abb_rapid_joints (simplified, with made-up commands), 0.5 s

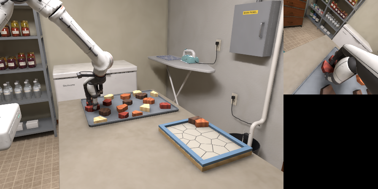R joints -11 32 107 32 62 -142, 520 230 876, 0 0 -100, -21 98 0, 19, tips 22 38 177, 21 96 178, 9 61 105, -14 57 94, -30 56 85. Torso joints 554. Base. Camera 382 -844 1283, 35 88 -32, 93 -38 -2
MoveAbsJ [-11.4,32.1,107.3,32.3,62.2,-142.4], v10, fine, tool0;
g_MoveTo 19.4;
Set_thumb [21.7,37.9,176.8];
Set_index [21.5,95.8,178.2];
Set_middle [8.8,61.4,105.1];
Set_ring [-13.9,57.3,94.1];
Set_little [-30.2,55.7,84.9];
Set_torso [553.7];
Set_base [0.0,0.0,0.0];

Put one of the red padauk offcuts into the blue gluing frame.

MoveAbsJ [-11.4,32.1,107.3,32.5,62.0,-142.6], v10, fine, tool0;
g_MoveTo 1.6;
Set_thumb [21.7,45.5,174.9];
Set_index [21.8,87.6,176.4];
Set_middle [8.8,61.4,100.1];
Set_ring [-13.9,57.3,90.1];
Set_little [-29.2,55.7,80.9];
Set_base [0.0,-0.1,0.0];
